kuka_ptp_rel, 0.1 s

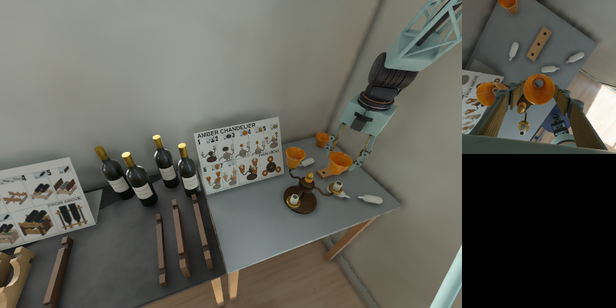R joints 3 27 115 0 36 27, 694 -34 248, 2 0 -100, -51 -86 -1, 82. Torso joints 146. Base. Camera 59 233 780, 69 20 -69, 28 -96 0

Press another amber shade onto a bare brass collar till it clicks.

PTP_REL {A1 0.64, A2 -0.94, A3 1.86, A4 -0.02, A5 -0.93, A6 -0.62}
GRIP(72.4)
